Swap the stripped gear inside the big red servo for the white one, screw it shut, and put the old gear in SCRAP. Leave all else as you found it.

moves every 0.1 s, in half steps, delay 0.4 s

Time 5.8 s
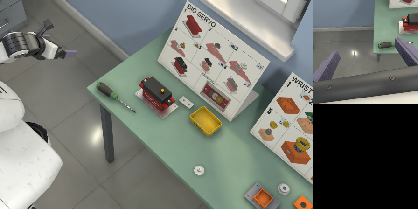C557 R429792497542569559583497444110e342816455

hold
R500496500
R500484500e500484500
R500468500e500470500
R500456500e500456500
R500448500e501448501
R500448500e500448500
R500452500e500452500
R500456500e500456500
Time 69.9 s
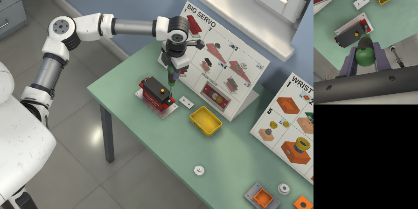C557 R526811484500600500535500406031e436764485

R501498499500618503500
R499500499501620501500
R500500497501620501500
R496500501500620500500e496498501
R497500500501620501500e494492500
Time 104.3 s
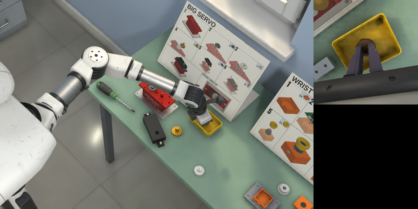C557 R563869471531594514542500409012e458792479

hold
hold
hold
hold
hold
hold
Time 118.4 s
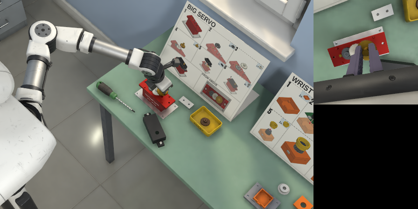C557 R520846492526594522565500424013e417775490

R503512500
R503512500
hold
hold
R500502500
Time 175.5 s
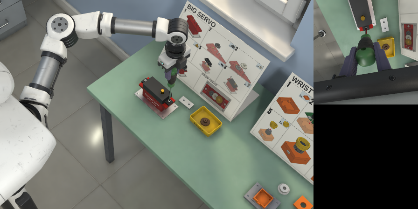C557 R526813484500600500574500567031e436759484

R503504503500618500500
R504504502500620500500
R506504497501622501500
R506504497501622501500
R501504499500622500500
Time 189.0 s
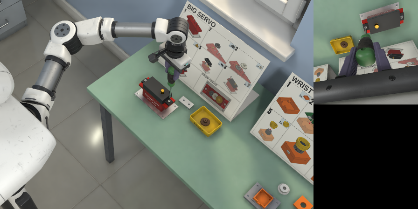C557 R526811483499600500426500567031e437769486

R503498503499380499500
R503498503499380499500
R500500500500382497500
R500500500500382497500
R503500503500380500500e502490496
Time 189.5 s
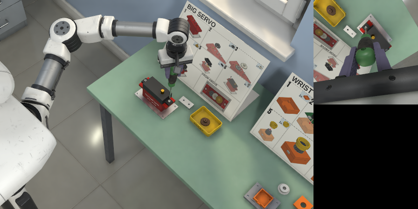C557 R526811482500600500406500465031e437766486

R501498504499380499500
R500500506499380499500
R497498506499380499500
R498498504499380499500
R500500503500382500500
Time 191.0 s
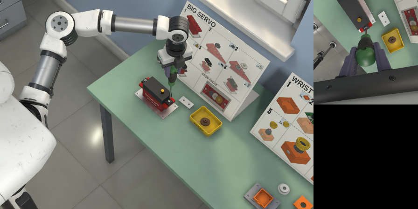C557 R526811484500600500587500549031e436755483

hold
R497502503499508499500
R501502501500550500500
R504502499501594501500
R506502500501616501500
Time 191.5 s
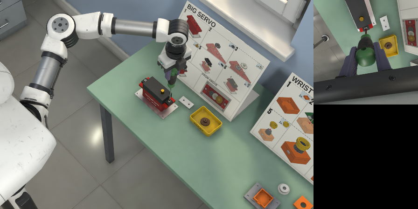C557 R526813484499600500581500559031e436759484

R501502501500620500500
R503502500500620500500
R503502500500622500500
R504502496501622501500
R503502494501620501500
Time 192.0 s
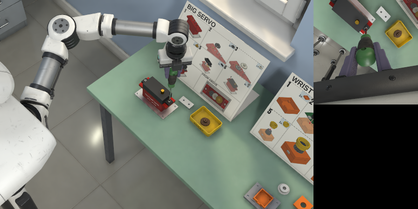C557 R526813484499600501600500506031e436762485

R502502496501620501500
R501502499499620501500e504524504
R501502499499620501500
R500502494501620501500
R500502494501622501500
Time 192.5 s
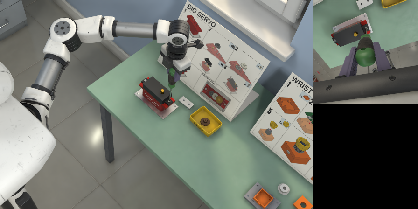C557 R527814483500600501549501413031e437766486

R499502496501622501500
R494502500500620500500
R494502500500620500500
R500502500500620503500
R497502500501620501500e497492500
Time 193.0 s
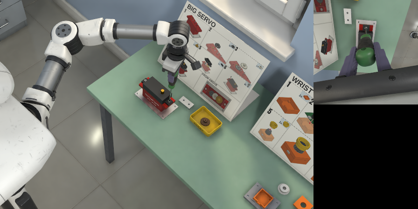C557 R527814483500600500443500418031e438770486

R497502500501620501500
R496502504500620500500
R497502503501620501500
R499500501501612501500
R501490501501572501500
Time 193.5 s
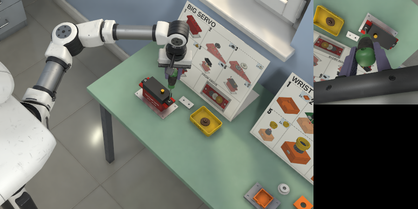C557 R526814482500600500401500514031e437772487

R500480500500518500500
R499482501499454499500
R500492500499406499500
R501498499499386499500
R504500496500382500500
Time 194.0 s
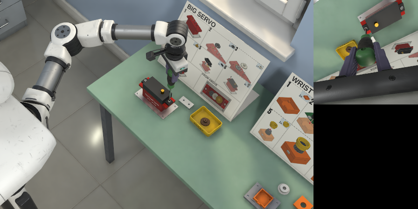C557 R525813483499600500456500590031e437773487

R506500497500380500500
R506498500499380499500
R504500502499382499500
R500500500500382497500
R501498499500382497500
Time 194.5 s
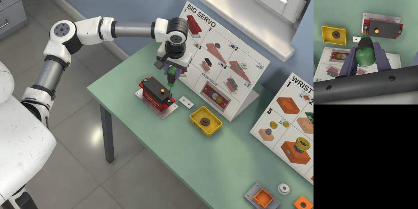C557 R526811483500600500406500533031e437769486

R503498503499380499500
R501500504499380499500
R501500504499380499500
R500500506499380499500e500490497
R500498506499380499500
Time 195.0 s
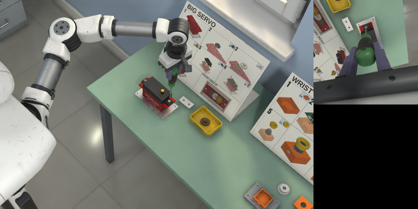C557 R527811482500600500428500431031e437765485

R501500501500382500500
R500500503500382500500
R500498503500380500500
R496500504499380499500
R493498501500380497500e493482496
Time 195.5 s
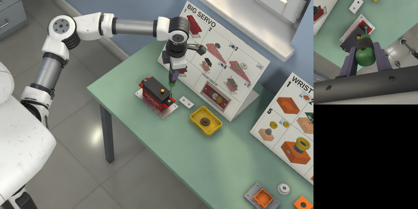C557 R527811484500600500530500405031e437761484

R497500500500380500500e493494498
R497498497500382500500e499502501
R494502500499390499500e497510506
R494512503499430499500
R499520499500474500500
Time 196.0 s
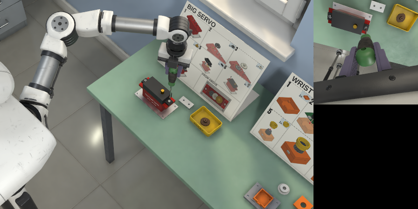C557 R526811484500600500599500484031e436755483

R502516496
R501506499500500500500
hold
hold
R501502501500548500500
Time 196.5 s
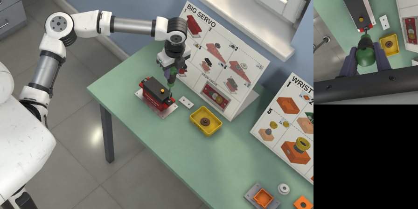C557 R525813484500600500583500556031e435757484

R504502499501598501500
R504502499501620501500
R504502502499622501500
R504502502499622501500
R501502499500622500500
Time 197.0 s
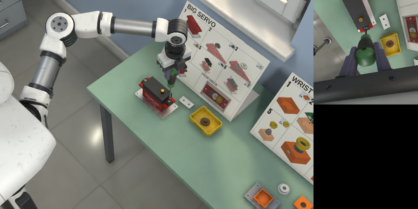C557 R526814484500600500589500545031e435758484

R503502494501622501500e503526506
R504502496500620503500
R503502497500620503500
R500502497499620501500
R497502497500620500500
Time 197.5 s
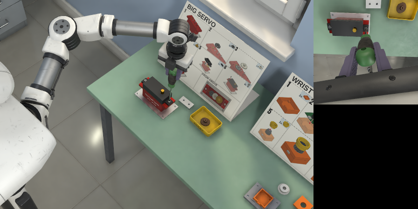C557 R527814484500600500580500440031e437763485

R496502498500620500500
R497502497501620501500
R497502497501620501500
R496502498501620501500
R496502498501620501500
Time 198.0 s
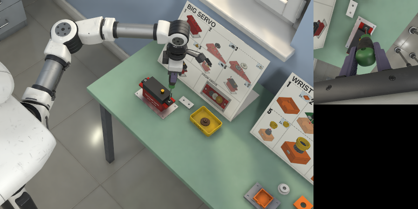C557 R527814483500600500481500402031e438768486

R496502501501620501500
R496502501501620501500e503518503
R497502503501620501500e500496500
R500502500503622503500
R498502504501622501500
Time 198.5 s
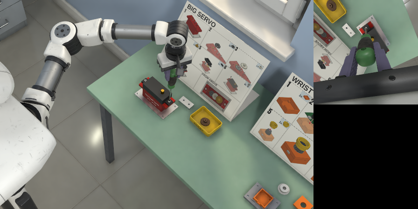C557 R526814482501600500404501473031e437771487

R500500503501612501500
R498490504500570500500
R497480500501518499500
R500482497501456499500
R504492496500406500500
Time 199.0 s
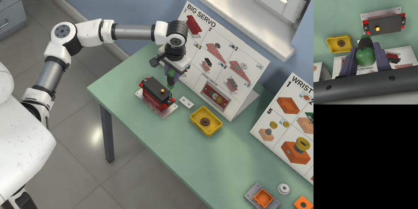C557 R525814483500600500434500575031e437772487

R503498497499384499500
R504500499499382499500
R503500500499382499500
R504500499499380499500
R503500500499380499500
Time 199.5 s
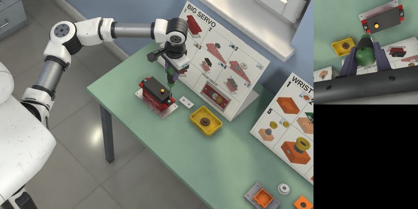C557 R525811483500600500431500573031e437770487

R504498502499382499500
R503498503499382499500e497476494
R504500502500380500500
R503498500501380499500
R500500503500380497500e499492499
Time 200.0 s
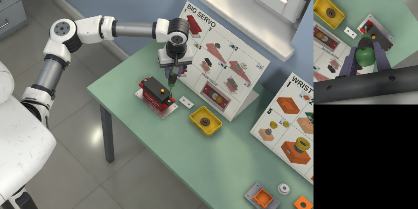C557 R526811483500600500404500471031e437767486

R501500507499380499500
R498500504499380499500
R498498504499382499500
R499498501501382499500
R500500503500380500500
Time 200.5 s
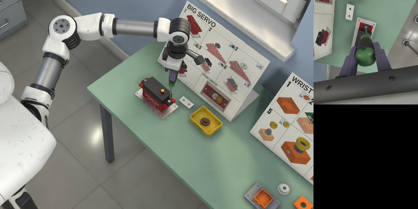C557 R527811483500600500483500402031e437761484

R497500503499380499500
R496500501499380499500e493492498
R496498501500380500500e496508504
R497500500500380500500e498510504
R496502501499390499500
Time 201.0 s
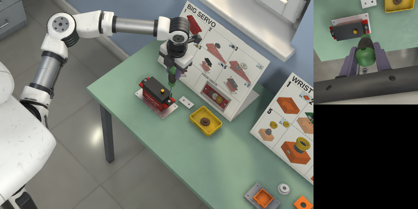C557 R527811484500600500580500440031e437756483

R494512500499430499500
R497518500500474500500
R501514499
R501506499
hold
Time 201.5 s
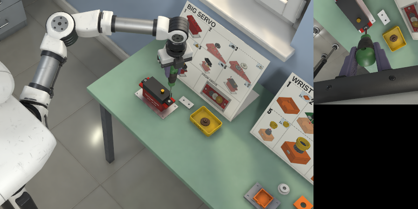C557 R526811484500600500590500543031e436756483

hold
R500502500500546500500
R504502499501592501500
R506502500500612503500
R504502502499614501500
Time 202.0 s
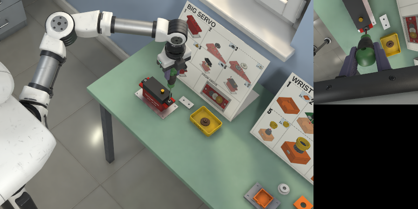C557 R526814484500600500585500553031e435756483

R503502500499614501500
R501502499500612500500
R500502497500612500500
R503502500499606501500
R503502497500568503500
